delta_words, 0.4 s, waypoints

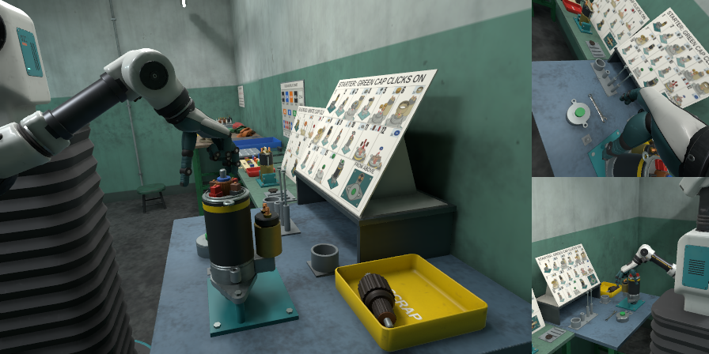R -126 154 643, 0 100 0, 71 0 71, 96, tips 15 -11 124, 23 104 125, 6 105 126, -10 40 66, -21 39 59. Base. Camera 361, -2 25 97, 100 7 0

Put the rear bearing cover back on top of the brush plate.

R left 23 down 127 away 68 cw 8t500501500i500499501m500500500r500500500l500500500 B500500500
